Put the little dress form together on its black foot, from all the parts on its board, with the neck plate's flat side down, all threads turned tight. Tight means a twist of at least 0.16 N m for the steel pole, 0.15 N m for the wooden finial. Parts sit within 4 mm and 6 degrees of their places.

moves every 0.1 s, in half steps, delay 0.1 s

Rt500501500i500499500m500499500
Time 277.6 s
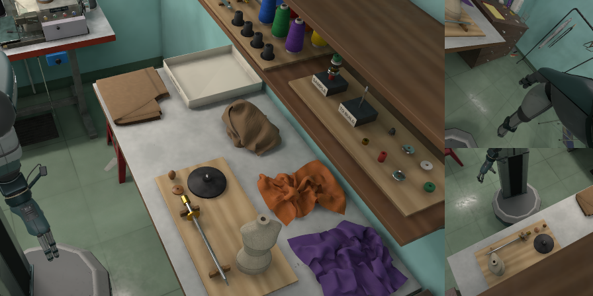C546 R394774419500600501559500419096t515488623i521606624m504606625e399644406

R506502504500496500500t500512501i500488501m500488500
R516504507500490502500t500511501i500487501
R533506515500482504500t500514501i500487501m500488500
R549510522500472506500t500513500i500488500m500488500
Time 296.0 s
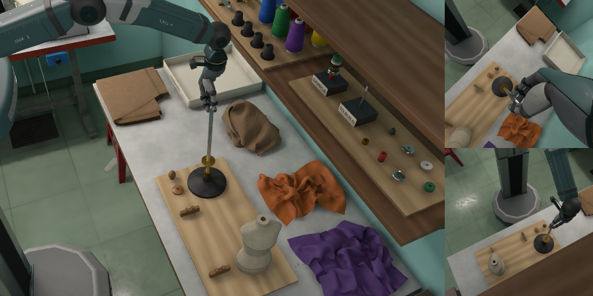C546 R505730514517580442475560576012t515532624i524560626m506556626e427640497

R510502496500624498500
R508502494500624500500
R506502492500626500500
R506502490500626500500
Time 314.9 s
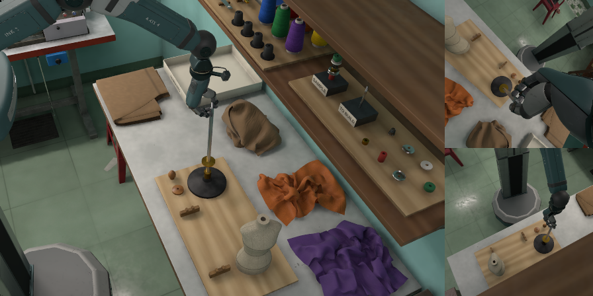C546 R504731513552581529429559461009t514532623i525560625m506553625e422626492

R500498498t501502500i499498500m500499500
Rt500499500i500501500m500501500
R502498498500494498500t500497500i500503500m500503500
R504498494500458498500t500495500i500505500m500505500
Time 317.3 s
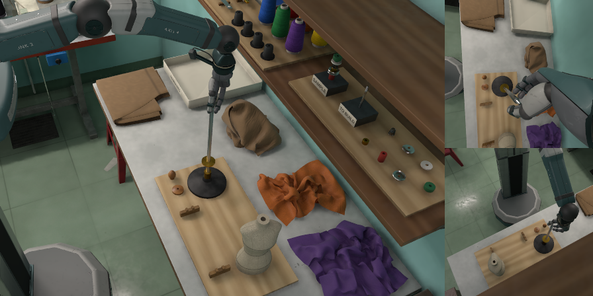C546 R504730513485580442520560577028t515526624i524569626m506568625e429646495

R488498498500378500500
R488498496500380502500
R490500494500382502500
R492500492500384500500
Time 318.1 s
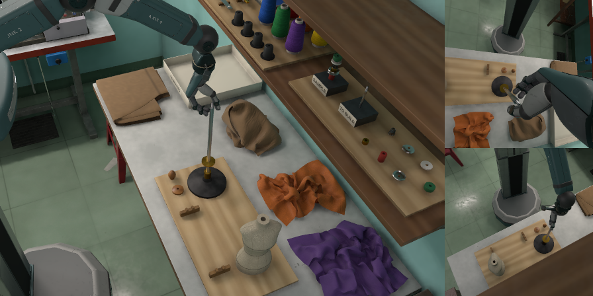C546 R504731513560580491421560512028t515526624i524569626m506568625e422629495

R500500498500472502500
hold
hold
hold
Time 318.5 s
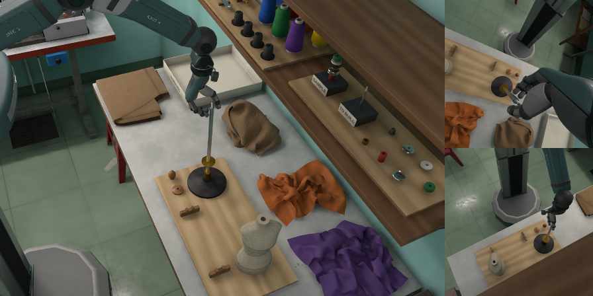C546 R504731513560580504420560495028t515526624i524569626m506568625e422627494

Rt500505500i500494500m500496501
R502500500500500498500
Rt500505500i500494500m500495500
R500500500t500504500i500494500m500494500
Rt500499500i500499500m500494500
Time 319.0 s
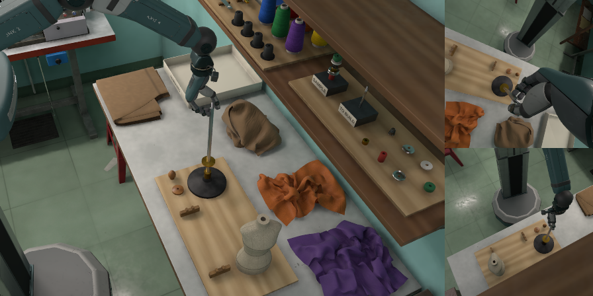C546 R504731513560580504420560495019t515530625i524563626m506564626e422627494

Rm500495500
Rm500493499
Rm500493499
Rm500493499
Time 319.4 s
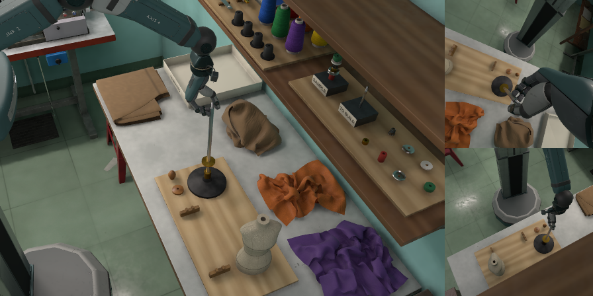C546 R504731513560580504420560495017t515528625i524563626m506559626e422627494

Rm500493499
Rt500504499i499497499m500498498
R502500500500508500500t501509498i499494499m500497498
R502500502500546500500t501514497i499492498m500495497
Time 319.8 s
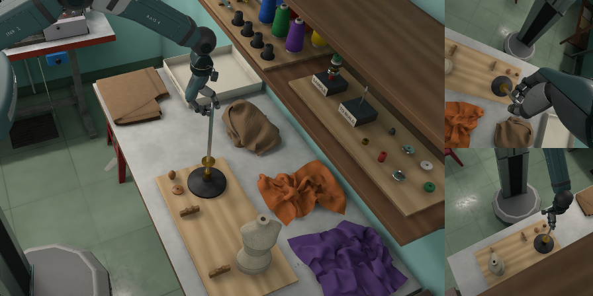C546 R504731513560580503420560495014t515529624i524562626m506555626e422627494

R502500506500586500500t501511497
R504502510500608500500t501511497m500493497
R504502508500614498500i498492497
R506502508500618498500
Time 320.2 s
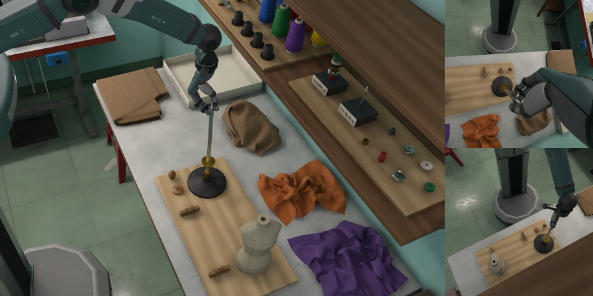C546 R504731513551580469431560540010t515533624i525561626m506554625e423631496

R508502506500618498500
R508500504500620498500
R510500502500622498500
R510500500500622498500
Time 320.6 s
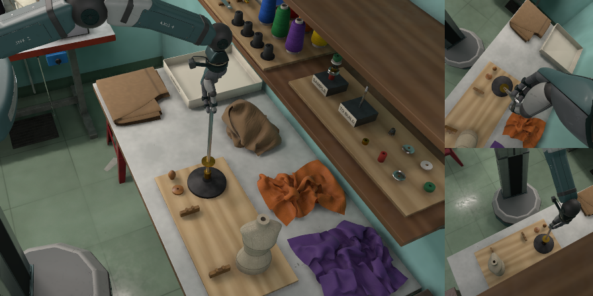C546 R505731513511580441484560578010t515533624i525561626m506554625e427640497

R510500498500622498500
R508500494500624498500
R508502494500624500500
R506502492500624500500
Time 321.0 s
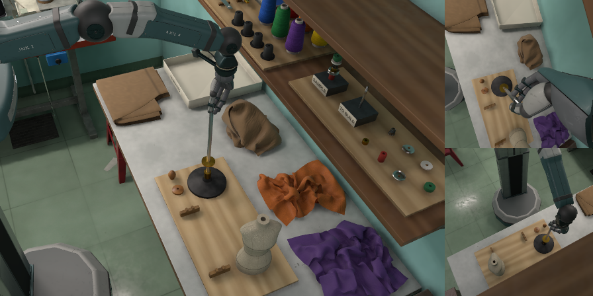C546 R505731513463580453550560562010t514533624i525561626m506554625e430648495

R504500490500624500500
R502500490500622500500t503510497m500495497
R500500490500622502500
R498500490500622502500
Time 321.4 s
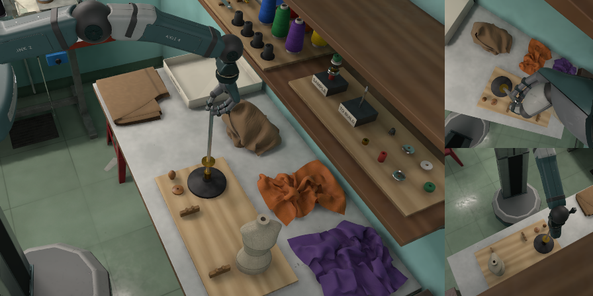C546 R505731513440580499580560502010t515533623i525561625m506554625e430646491

R496500492500622502500
R494500492500620502500
R492500494500618502500
R492500496500618502500
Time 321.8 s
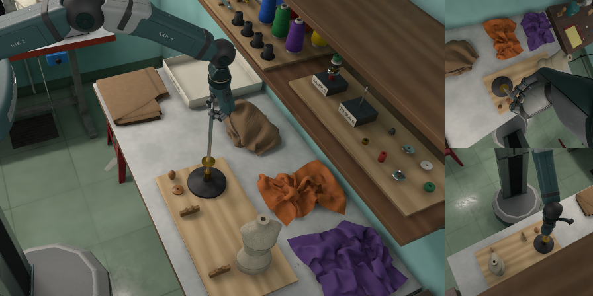C546 R504731512460580545554560441010t515533623i525561625m506554625e428637488

R490500498500616502500
R490500500500614502500
R490500502500612502500
R492500504500612500500
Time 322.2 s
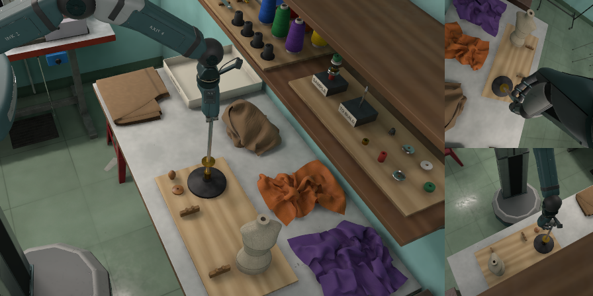C546 R504731513505580560494560420010t515533623i525561625m506554625e424629488

R492500504500612500500
R494500506500610500500
R496500506500602500500
R498500504500568500500t503510498m500496498
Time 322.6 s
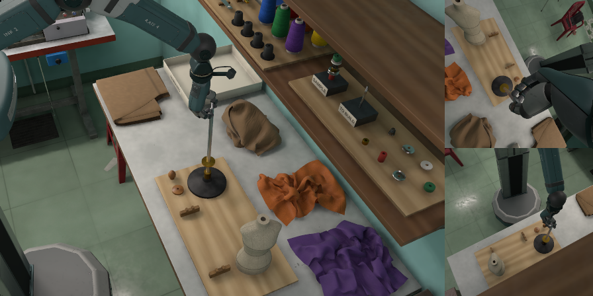C546 R504731513546580539440560448010t515533623i525561625m506554625e422626490

hold
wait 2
Rt501505499i499496499m500498499
R500498498t500500499i500499500m500499500
R500496498t500498500i500502500m500502500
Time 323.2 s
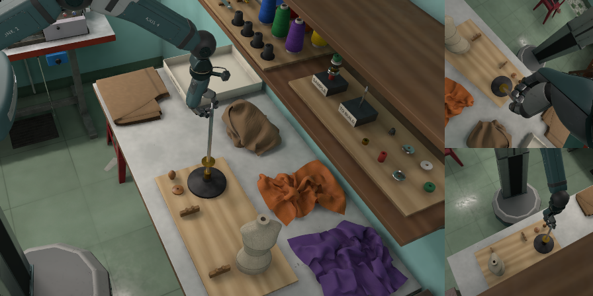C546 R504731513552580529430560461010t515533624i525561625m506555625e422626492

R502496496500492498500t500496500i500504500m500504500
R504498494500456498500t500493501i500507500m500513500
R506498492500416500500t500492501i499507500m500514500
R508500490500394500500t500497501i499503500m500514500
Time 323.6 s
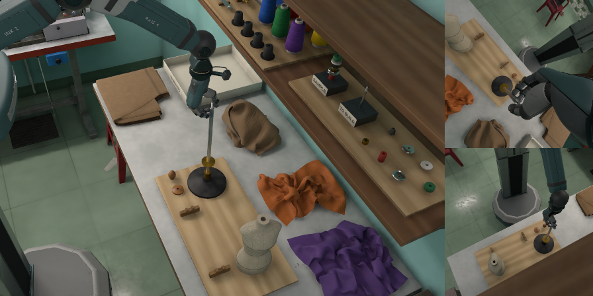C546 R504730513549580535435560454019t515528624i525566626m506559625e422625491

R510500492500390500500m500505500
R510502496500390500500m500499500
R510500500500388500500
R510500502500386498500
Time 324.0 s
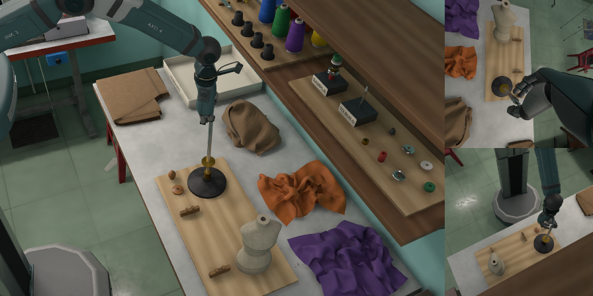C546 R504730512511580559484560422029t515525625i524569626m506571625e424628488

R510500502500384498500
R510500504500384500500
R508500506500382500500
R506500510500380500500
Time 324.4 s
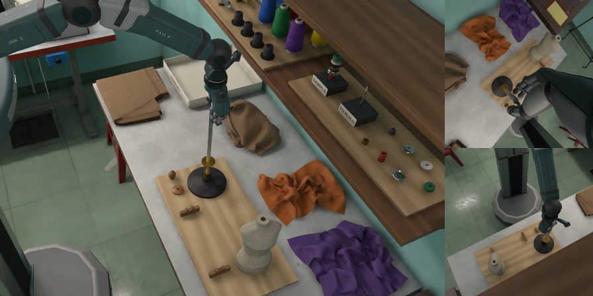C546 R505730512465580549546560435028t515525625i524569626m506569625e427635487

R504500512500380500500
R502500510500380500500
R500500510500378500500
R496500510500378500500
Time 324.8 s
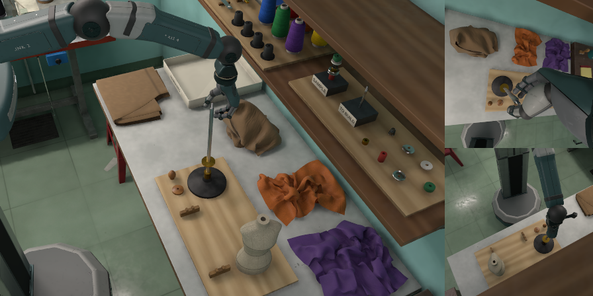C546 R505730513440580506579560492028t515525625i524569626m506569625e430645490

R494500512500376500500
R492500510500376500500
R492500508500376500500
R490500504500376500500
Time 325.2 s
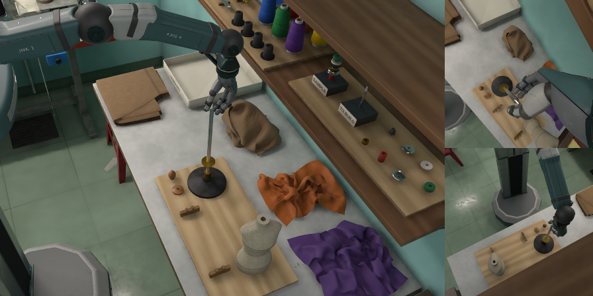C546 R505730513457580458557560556028t515525625i524569626m506569625e430649494

R490500502500378500500
R488500500500378500500
R488500498500380500500
R490498496500380500500
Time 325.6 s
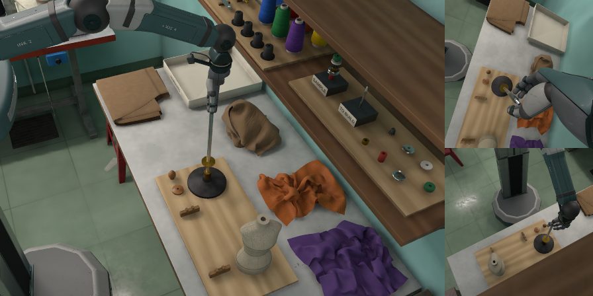C546 R504731513505580440494560580028t515525625i524569626m506569625e428642496

R490498494500382500500
R492500492500382500500
R494500490500384500500
R496500490500386500500
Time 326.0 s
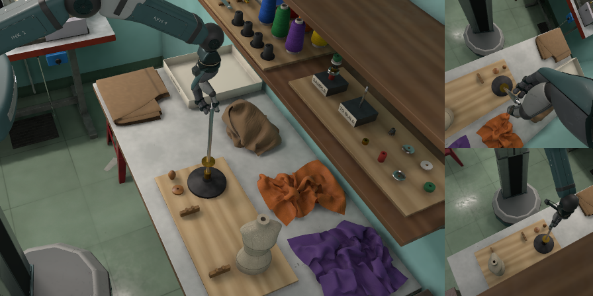C546 R504731513548580463437560549028t515525625i524569626m506569625e424632496

R498500490500394502500
R500500494500432500500
R500500498500472500500
hold
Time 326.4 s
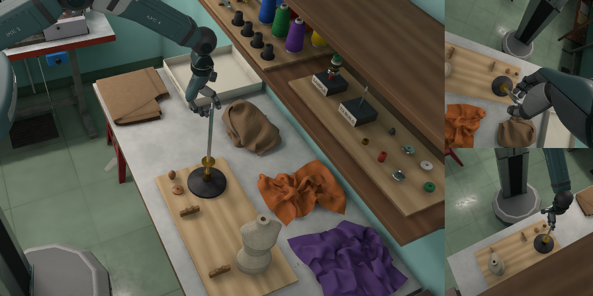C546 R504731513560580502420560497028t515525625i524569626m506569625e422627494

hold
hold
hold
Rt500506500i500494500m500496501
hold
